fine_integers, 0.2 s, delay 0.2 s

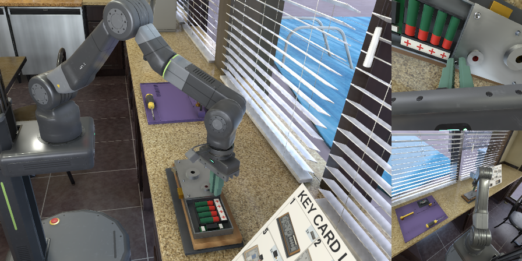R 512 -468 936, 0 0 -100, -43 90 0, 7. Base. Camera 261 -1140 1544, 23 83 -51, 97 -24 5
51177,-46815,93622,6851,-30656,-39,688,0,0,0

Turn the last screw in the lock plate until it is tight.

51159,-46811,93612,-6916,-30640,-44,19,-9,-5,-2
